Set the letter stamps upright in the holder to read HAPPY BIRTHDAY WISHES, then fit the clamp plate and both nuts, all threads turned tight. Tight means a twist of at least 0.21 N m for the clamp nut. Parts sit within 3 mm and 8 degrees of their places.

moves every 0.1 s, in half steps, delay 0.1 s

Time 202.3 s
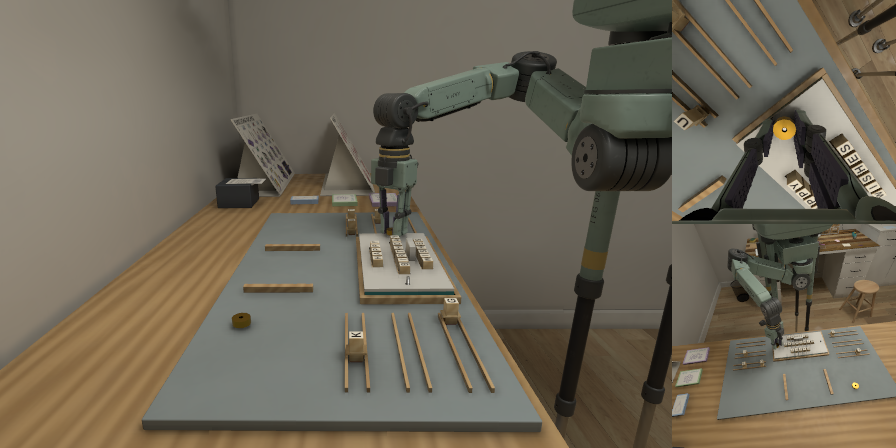C517 R530570468500600500576500435026e612493504

R500502500500500500508
hold
hold
R500498500500496500500
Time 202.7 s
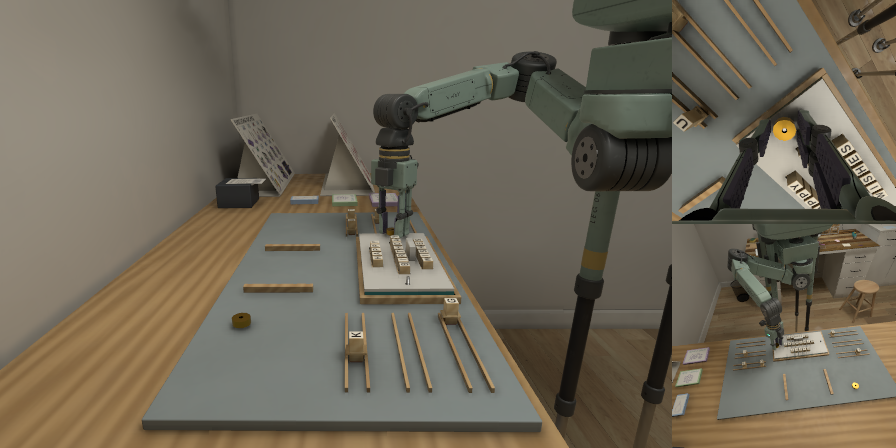C517 R530571468500600500576500435034e612493504

R500498500500470500500
R500500500500436500500
R500500500500408500500
R500500500500392500500
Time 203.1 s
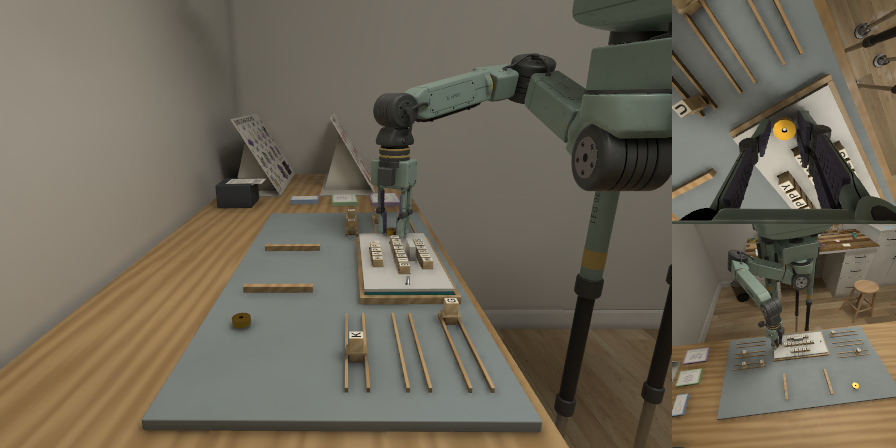C517 R530570468500600500588500453034e612495504

R500500500500386500500
R500502500500386500500e498538512
R500502498500384500500
R500500498500384500500
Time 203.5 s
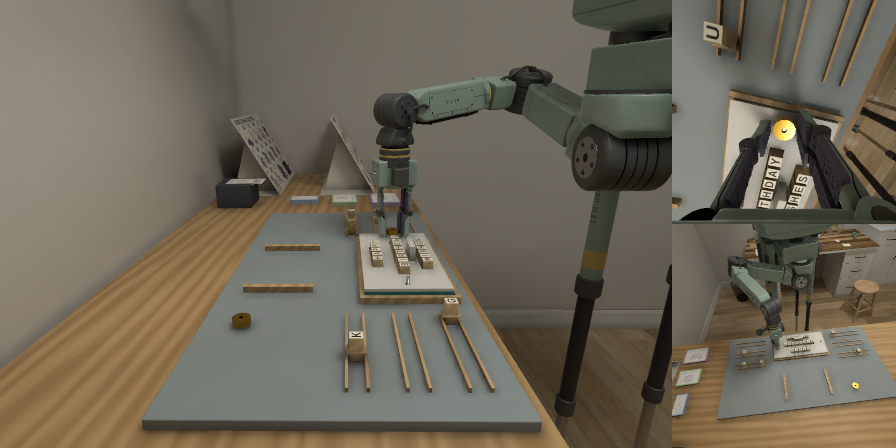C517 R530570468500600500595500530034e612502507

R500500498500384500500
R500500500500384500500
R500500500500386500500
R500500500500384500500
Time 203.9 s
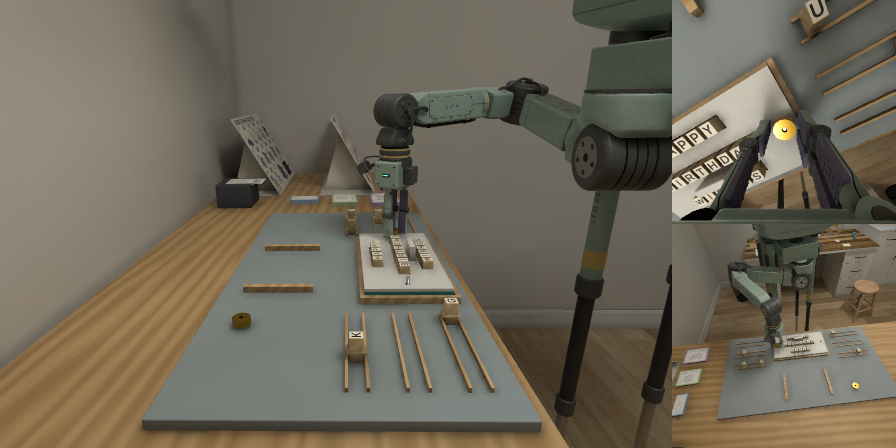C517 R530571468500600500543500590034e611508508

R500500500500384500500
R500500502502384500500
R500500500500384500500e499530506
R500500500500384500500
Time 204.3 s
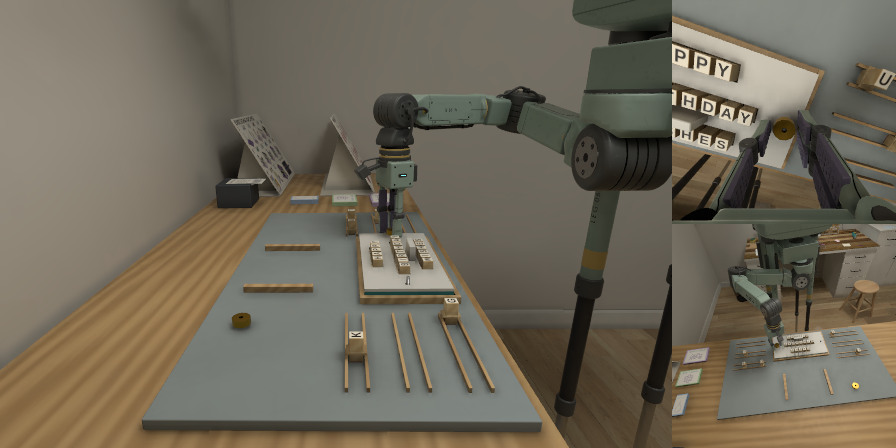C517 R530571468500600500462500593034e611513509

R500500500500384500500
R500502500500384500500
R500502500500386500500
R500500500500386500500
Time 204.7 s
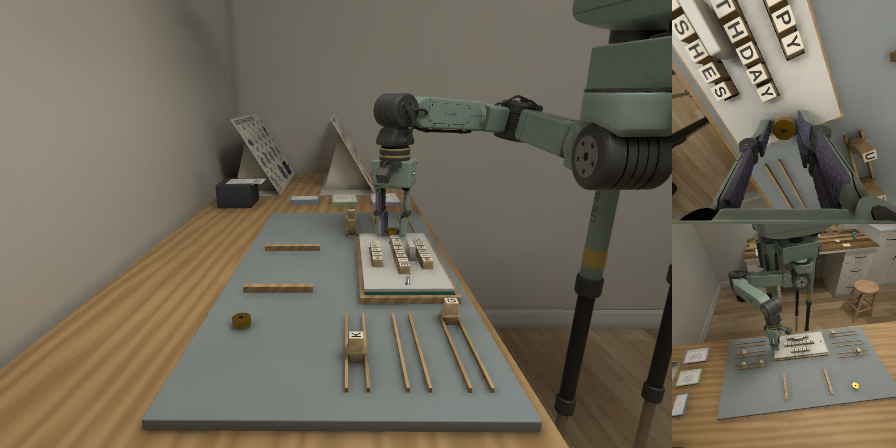C517 R530571468500600500406500534034e610519510

R500500500500384500500
R500500500500384500500
R500500502502384500500e496506499
R500500500502386500500e500482498
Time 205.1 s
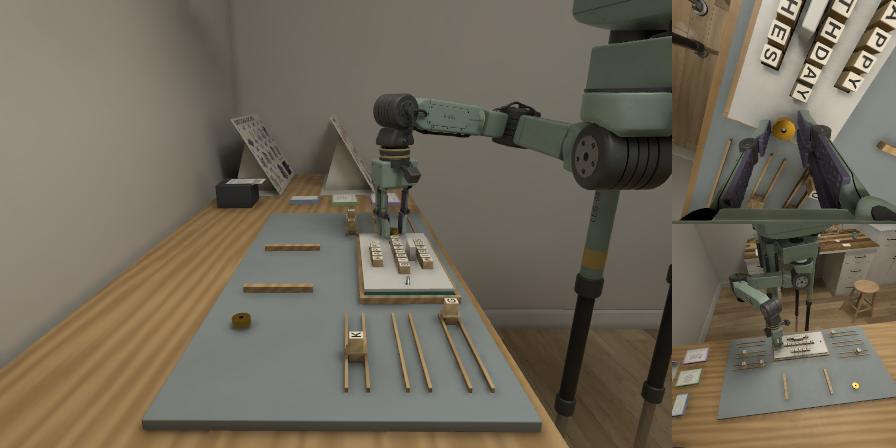C517 R530571468500600500411500454034e610522510

R500500500500392500500
R500500500500404500500
R500500500500438500500
R500500500500472500500
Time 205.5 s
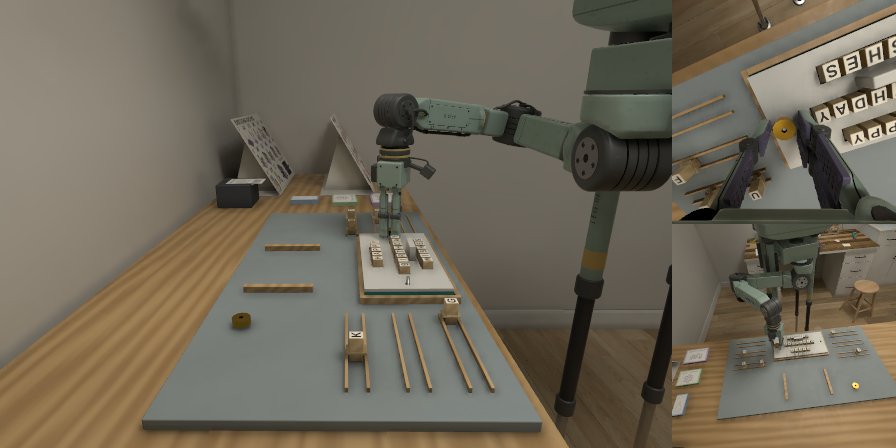C517 R530571468500600500468500405034e610521510

hold
R500500500500500500490
hold
hold
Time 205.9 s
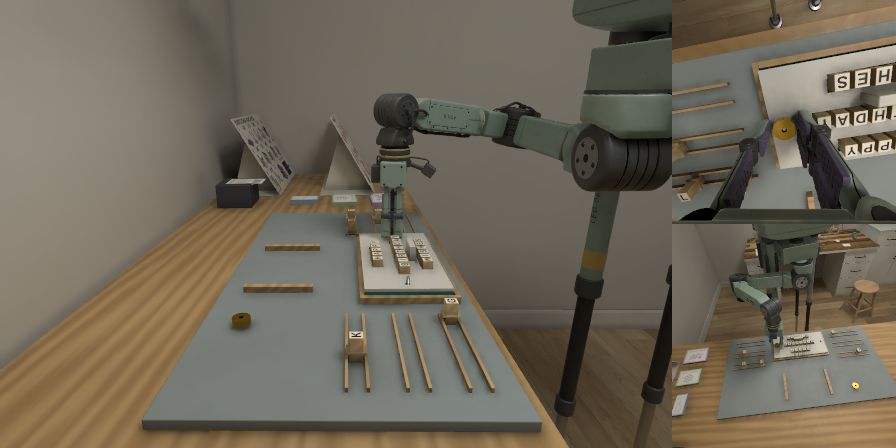C517 R530571468500600500480500402033e610522510

hold
R500500500500500500496
hold
R500500500500504500500
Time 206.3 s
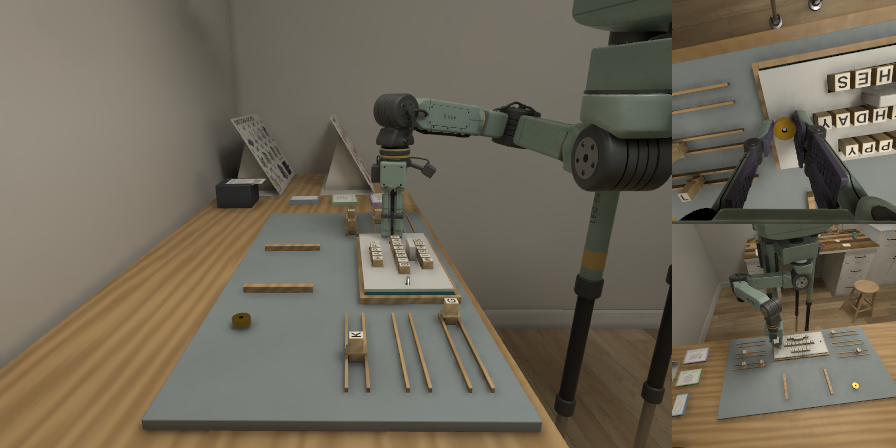C517 R530571468500600500479500402026e610522510

R500500500500530500500
R500500500500566500500
R500500500500592500500
R500500500500608500500
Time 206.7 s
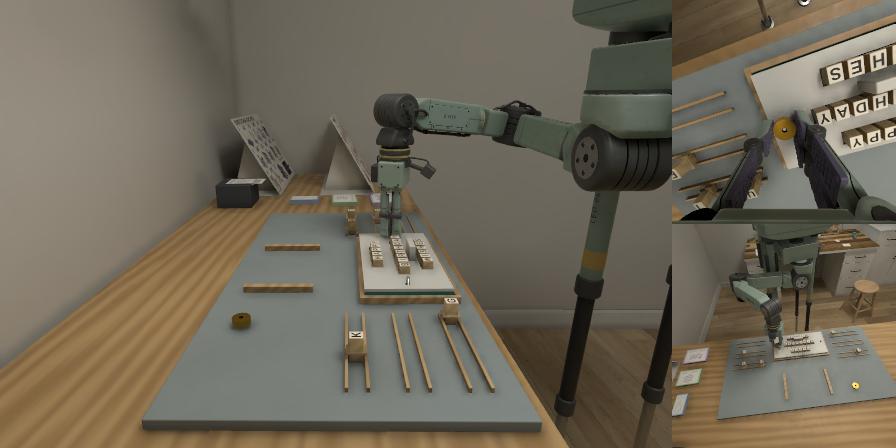C517 R530571468500600500458500409026e610521510

R500500500500614500500
R500500500500614500500
R500500500500616500500
R500500500500618500500
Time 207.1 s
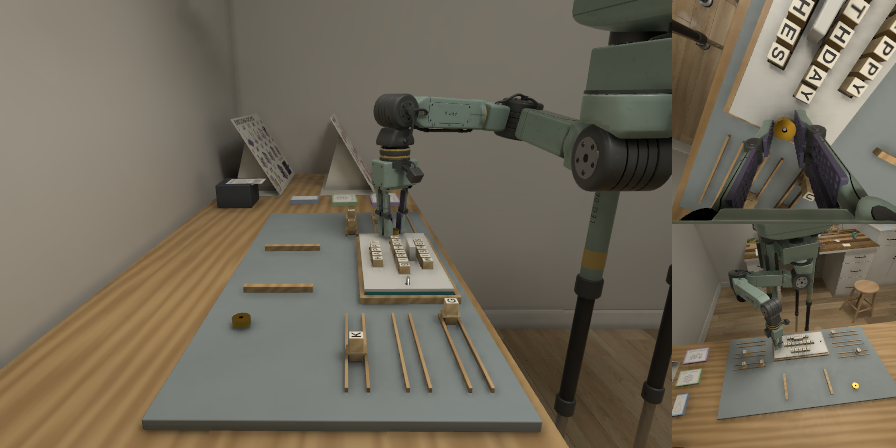C517 R531571468500600500406500465026e611516510

R500500500500618500500
R498500500500616500500
R498500500500616500500
R498500500500616500500
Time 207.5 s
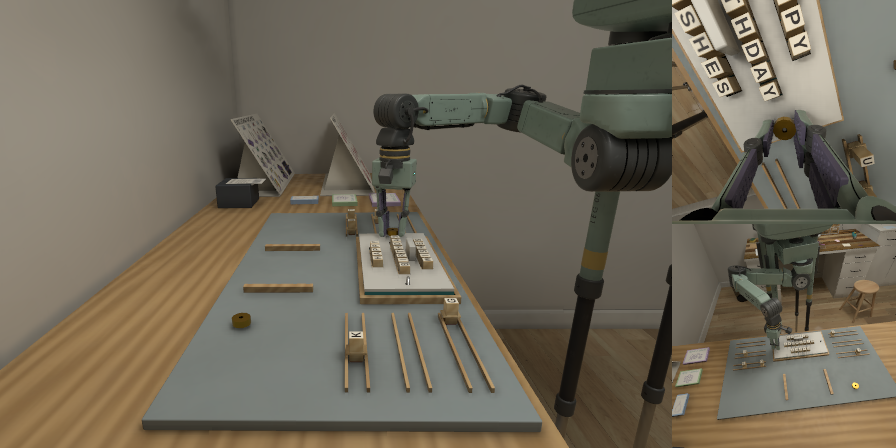C517 R531571468500600500411500546026e611511509

R498500500500618500500
R498500500500616500500
R500500500500618500500
R500500502500616500500e503476494
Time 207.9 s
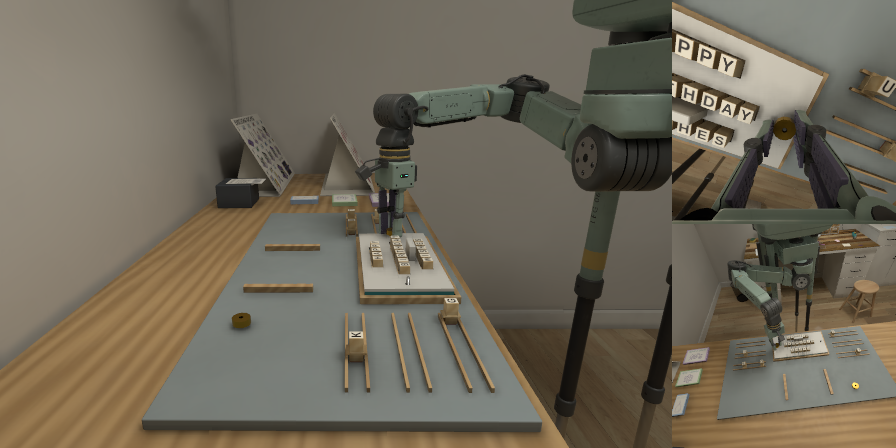C517 R530571468500600500475500597026e612505507

R500500502500616500500
R500500502500616500500
R500500502500614500500e501480494
R500500502500618500500e500500500
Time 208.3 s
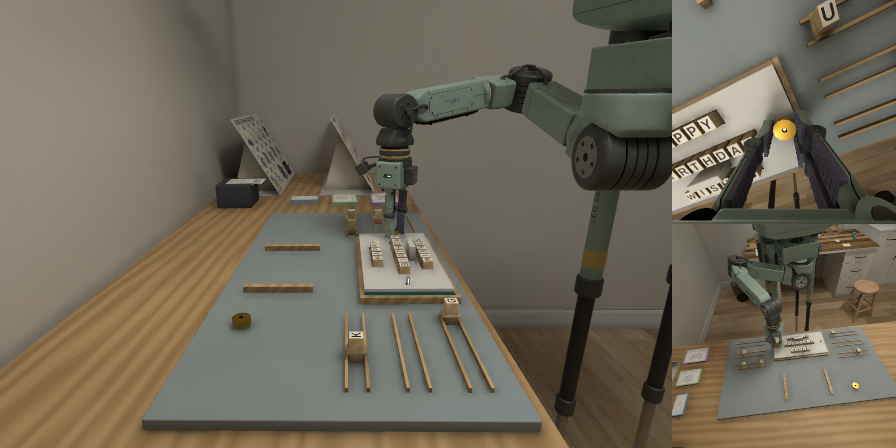C517 R530571468500600500553500585026e612499506

R500500500500616500500
R500500500500616500500e500496498
R500500500500616500500e500506502
R500500500500614500500
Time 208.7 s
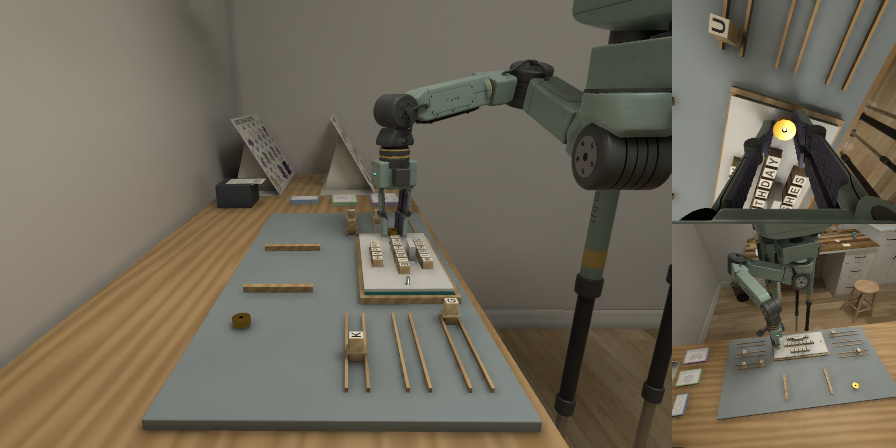C517 R530571468500600500599500516026e612498505

R500500500500608500500e501482494
R500500500500596500500
R500500500500564500500
R500500500500526500500
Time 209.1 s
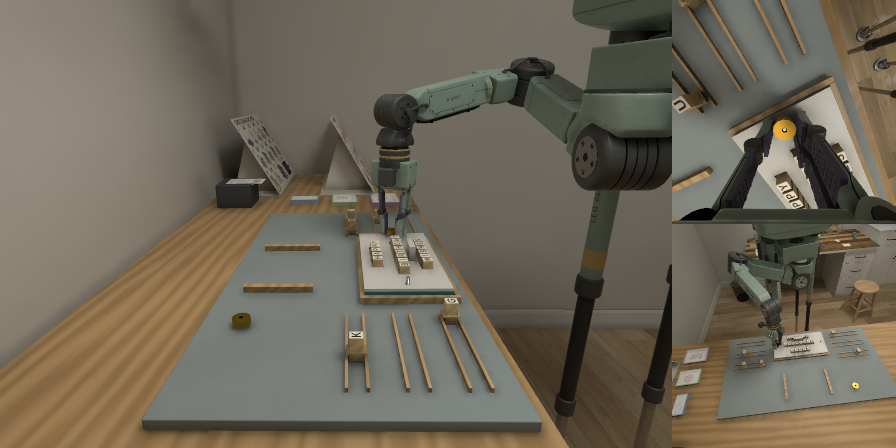C517 R530571468500600500582500443026e612495505

hold
hold
R500500500500500500510
R500500500500500500508
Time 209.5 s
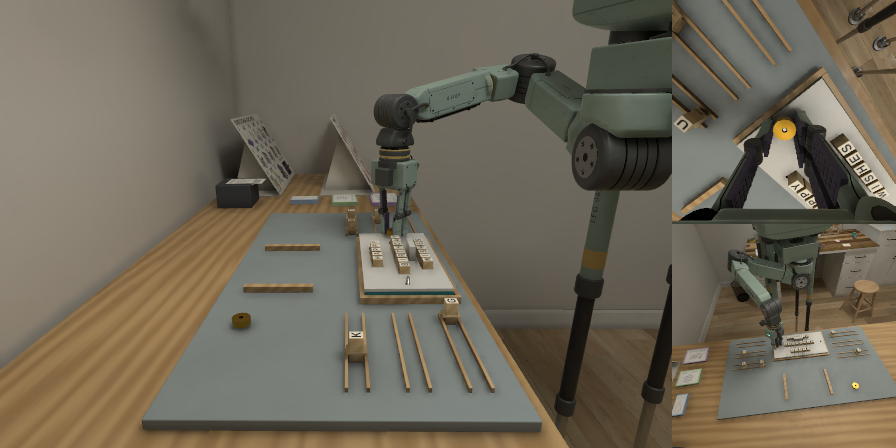C517 R530571468500600500575500434026e612494504

hold
hold
R500500500500496500500
R500500500500470500500
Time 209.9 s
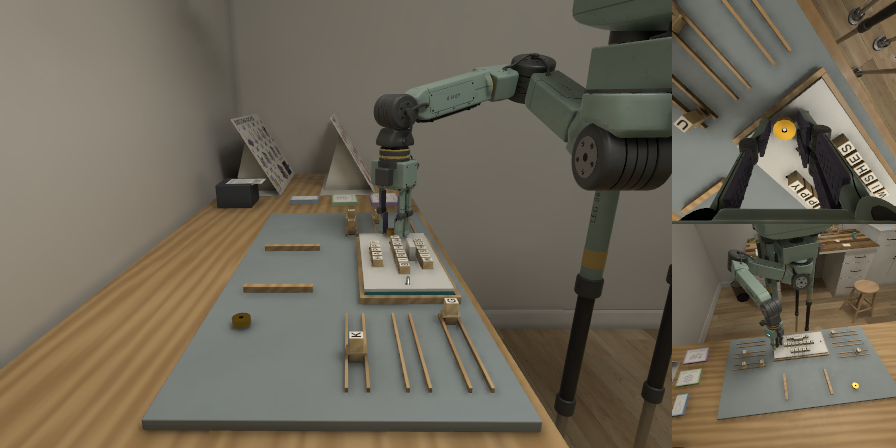C517 R530571468500600500575500434034e612494504

R500500500500434500500
R500500500500408500500
R500502500500392500500
R500502500500386500500
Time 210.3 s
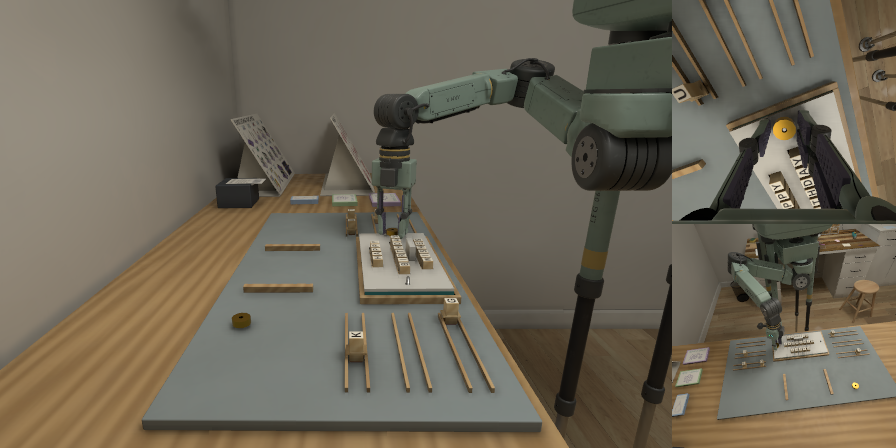C517 R530571468500600500595500468034e612497505

R500500498500382500500
R500500500502382500500e496536510
R500500500502384500500
R500500500500384500500
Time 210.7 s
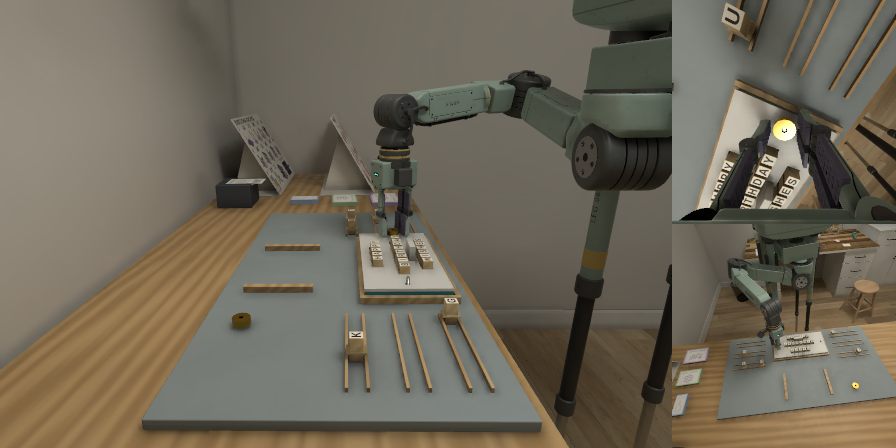C517 R530571468500600500588500548034e612504507

R500500500500384500500
R500500500500386500500
R500500500500384500500
R500500500500384500500
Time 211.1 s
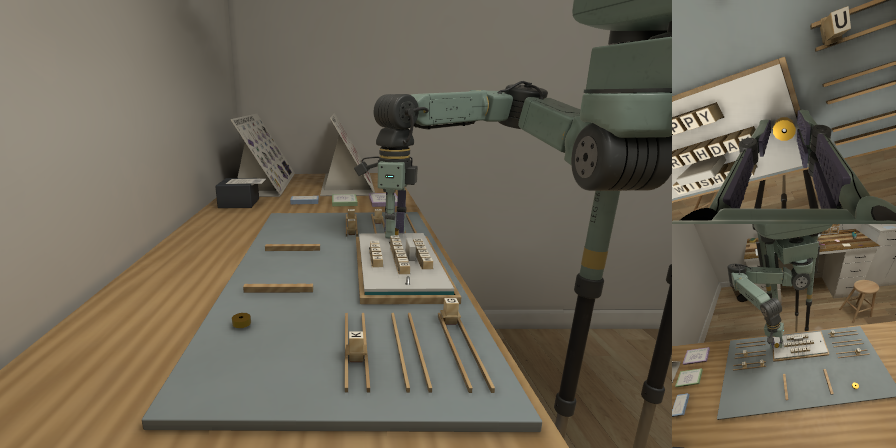C517 R530571468500600500524500597034e611510509

R502500500500384500500
R500500500500384500500
R500500500502386500500
R500500500502384500500e495528503
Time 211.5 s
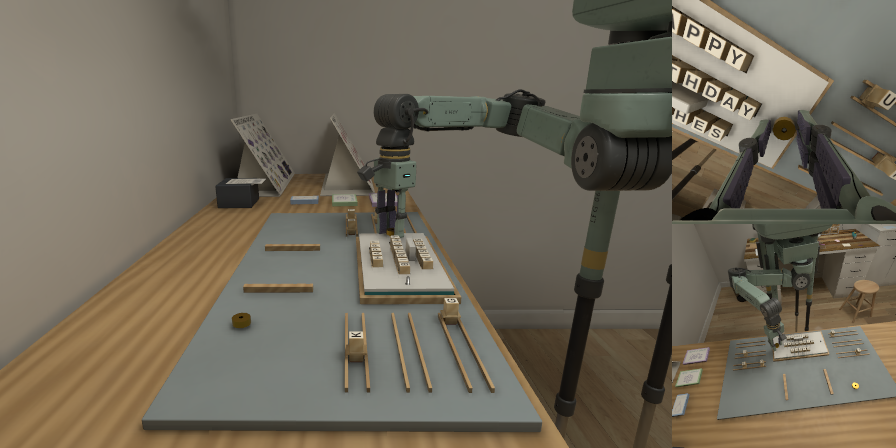C517 R530571468500600500444500583034e611515509

R500500500500386500500
R500502500500384500500
R500502500500386500500
R500500500500384500500
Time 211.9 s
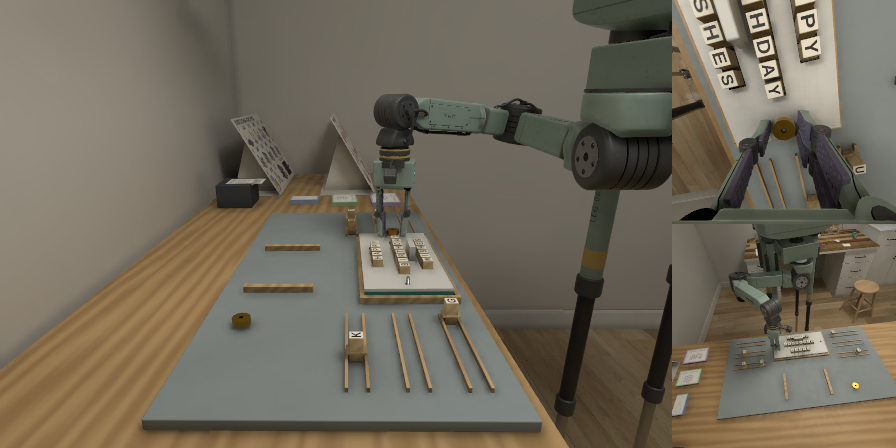C517 R530571468500600500401500515034e610520510

R500500500500386500500
R500500500502386500500e498500500
R500500500502384500500e500480498
R500500500500390500500
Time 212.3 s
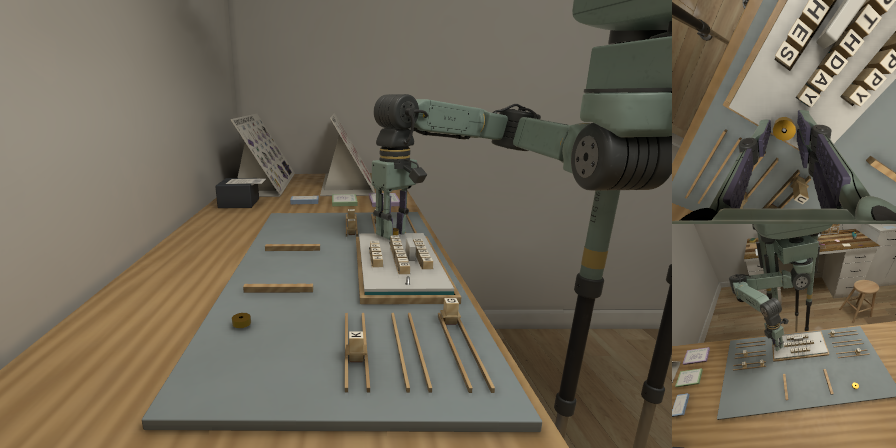C517 R530571468500600500422500438034e610523510

R500500500500404500500
R500500500500434500500
R500500500
hold
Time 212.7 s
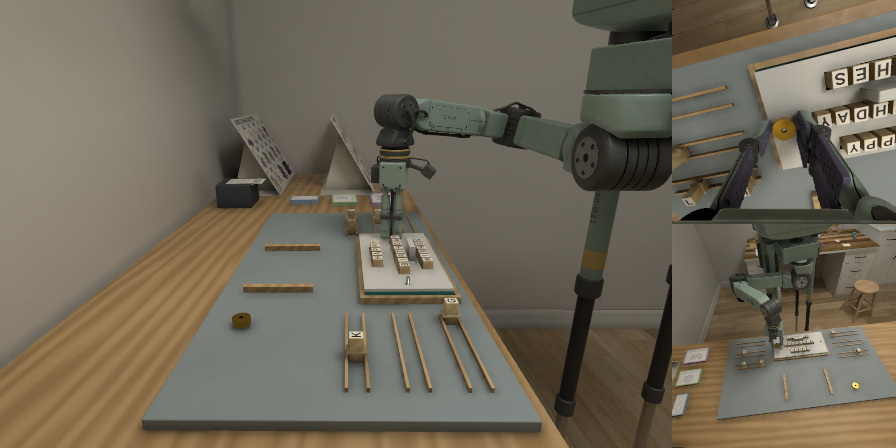C517 R530571468500600500477500403034e610522510

R500500500500500500481
hold
hold
hold
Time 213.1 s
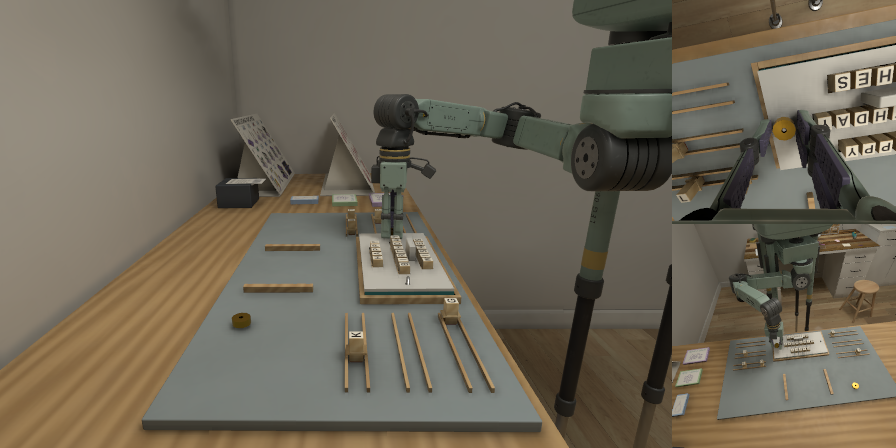C517 R530571468500600500480500402029e610522510

hold
hold
hold
hold
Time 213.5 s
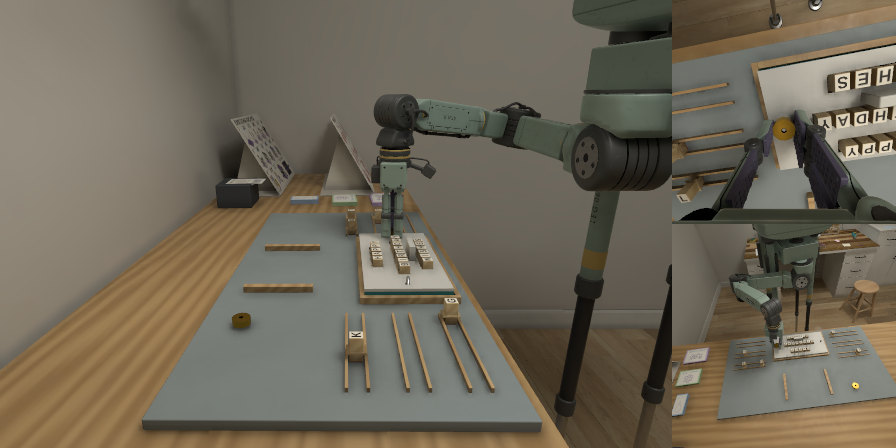C517 R530571468500600500480500402025e610522510

R500500500500502500500
R500500500500524500500
R500500500500556500500
R500500500500584500500
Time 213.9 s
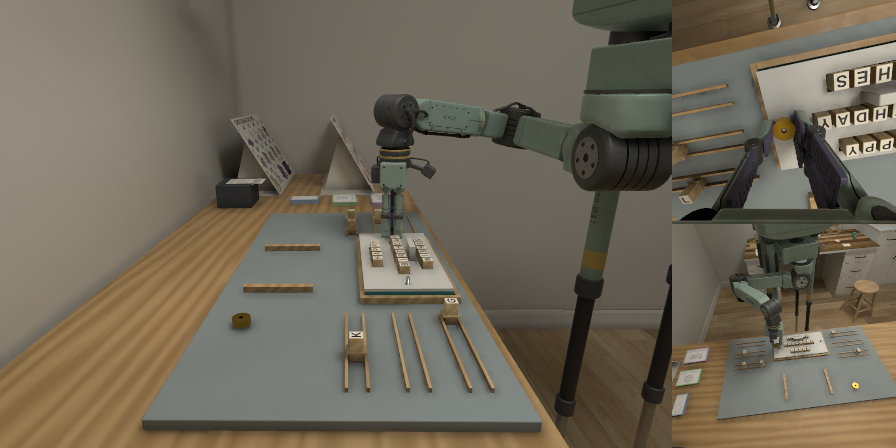C517 R530571468500600500473500404025e610522510

R500500500500604500500
R500500500500612500500
R500500500500614500500
R500500500500616500500
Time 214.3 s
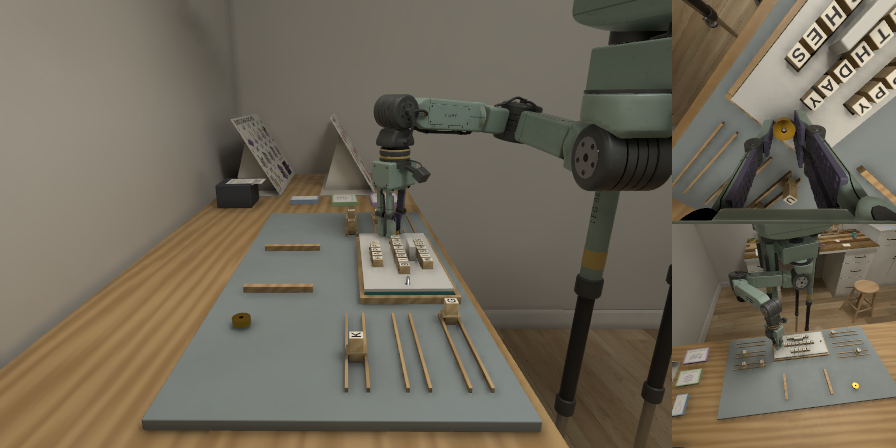C517 R530571468500600500418500443025e610518510

R500500500500616500500
R500500500500616500500
R500500500500616500500
R500500500500616500500
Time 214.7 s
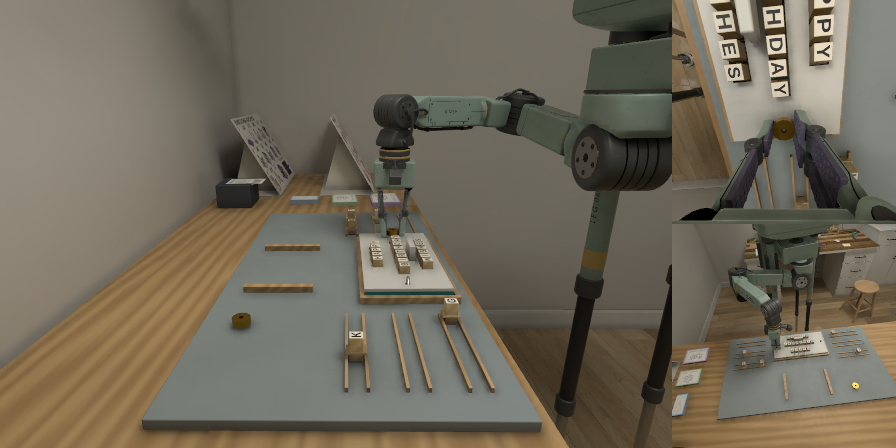C517 R530571468500600500402500522025e611513509

R500500500500616500500
R500500500500614500500
R500500498500616500500
R500500498500618500500
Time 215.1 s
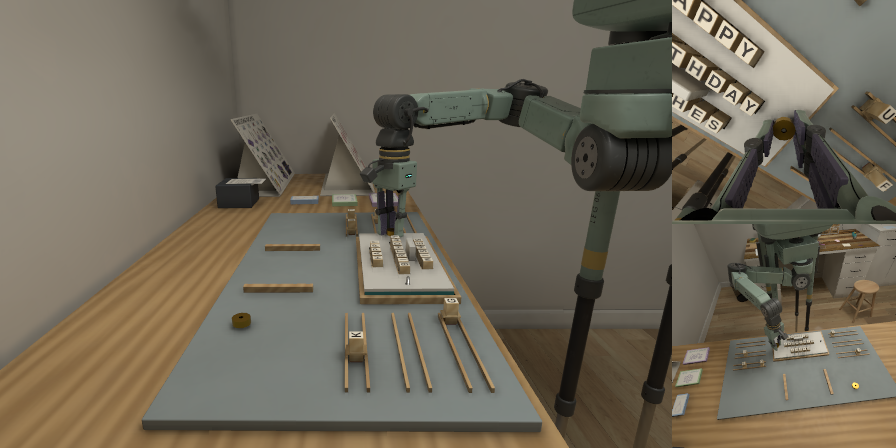C517 R530571468500600500450500586025e611508508

R500500500500616500500
R500500500500618500500
R498500500500616500500
R498500500500604500500e503476494
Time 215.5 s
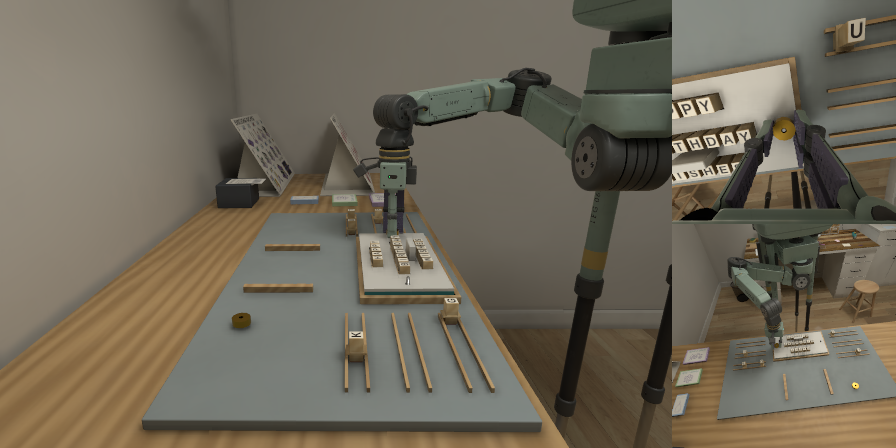C517 R530571468500600500530500595025e612501506

R498500500500590500500
R500500500500572500500e500506502
R500500500500562500500e501520506
R498500500500552500500
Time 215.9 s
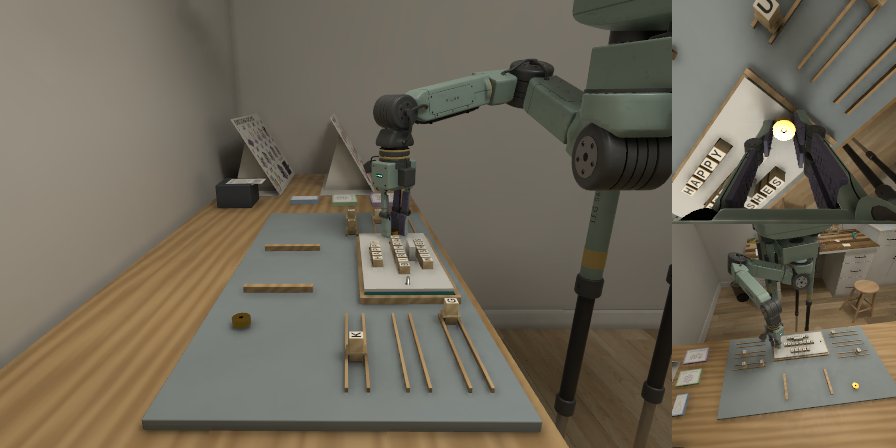C517 R530571468500600500582500557025e612498505

R498500500500546500500
R498500500500538500500
R498500500500532500500
R500500500500522500500
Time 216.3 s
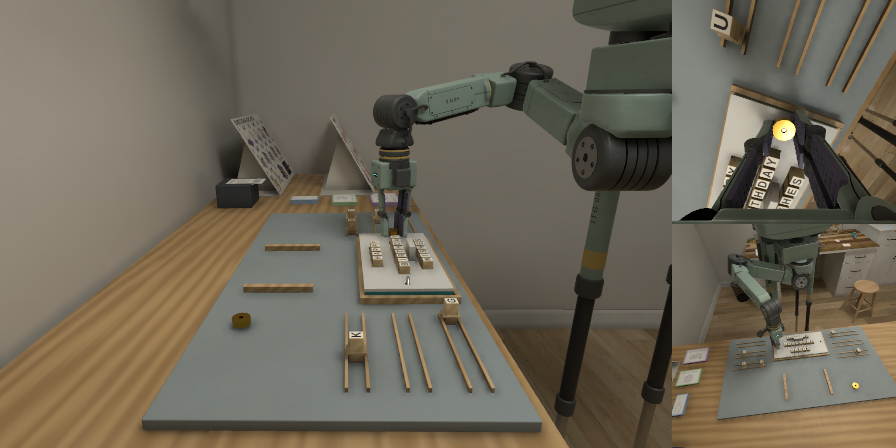C517 R530571468500600500596500528025e612498505

hold
hold
R498500500500502500510
hold
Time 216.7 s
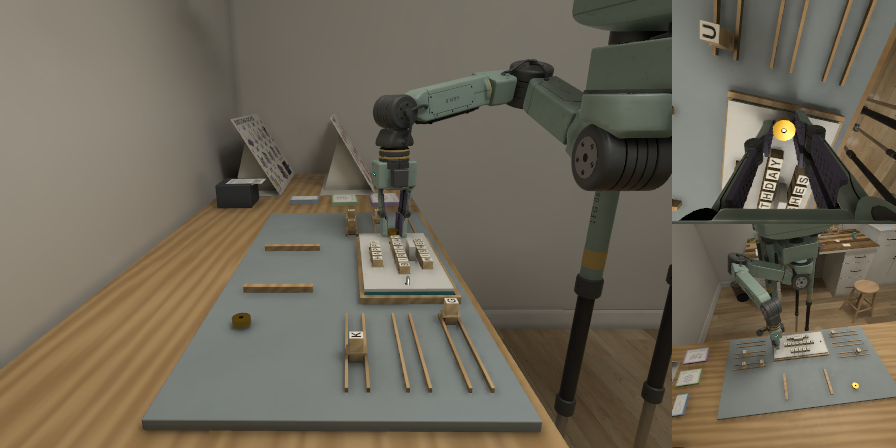C517 R530571468500600500598500519025e612497505

hold
hold
hold
R502492500
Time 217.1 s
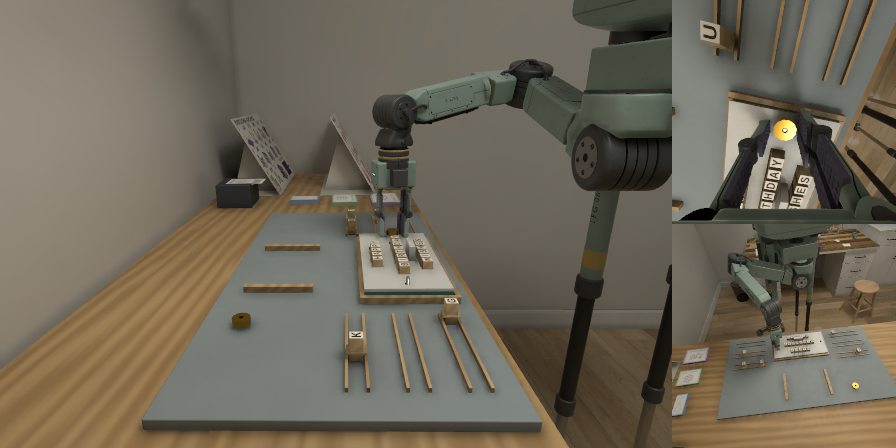C517 R530571468500600500598500518035e611497505

R500482498
R490476488500486500500
R478472472500470500503
R460480451500446500500
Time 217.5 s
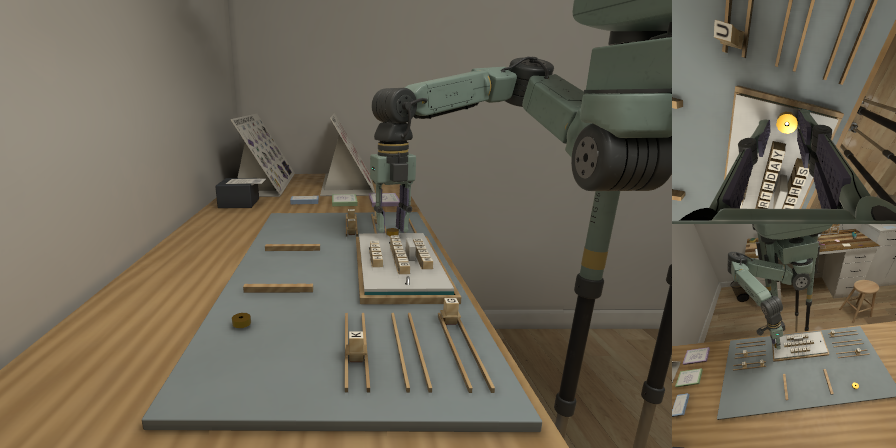C517 R529567467500600500597500525035e611496505

R445492432500426500500
R435500418500412502500
R435502418500410502500e397528483
R435500416500408500500e395526474
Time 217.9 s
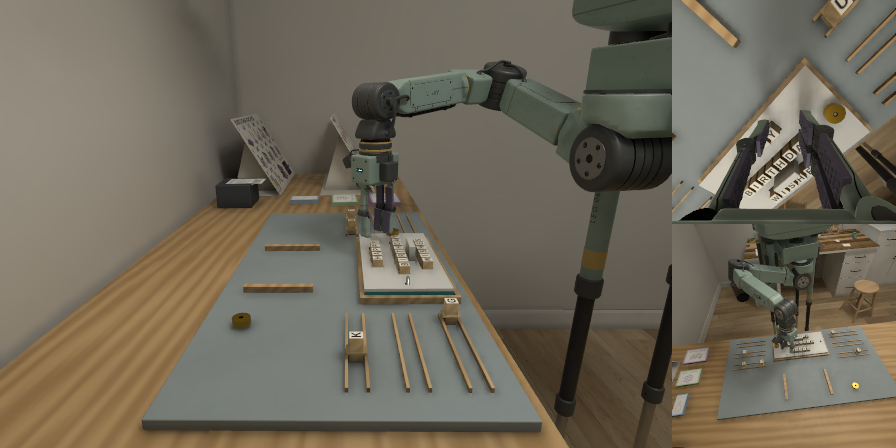C517 R517566452500600500571500570038e595498503

R433500416500408500500e396526466
R435500418500412502500
R433500416500410502500
R433500416500408502500
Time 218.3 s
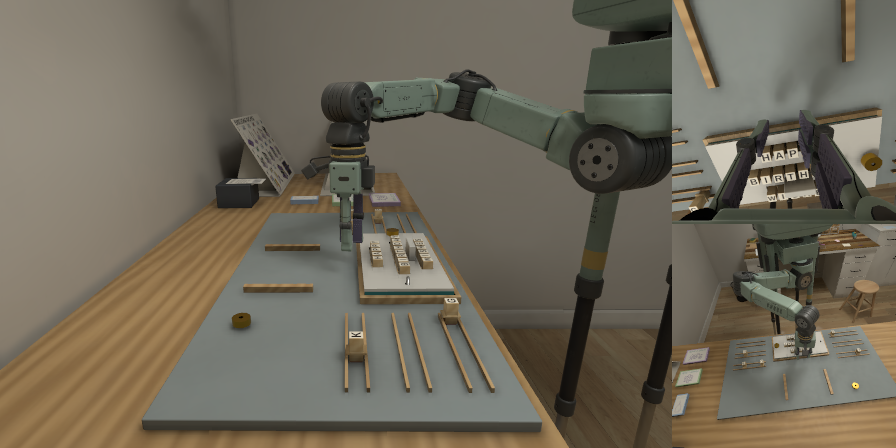C517 R504565435500600500514500599038e574503496

R433500416500408502500
R435500418500408502500
R435500418500410500500
R433500418500410500500
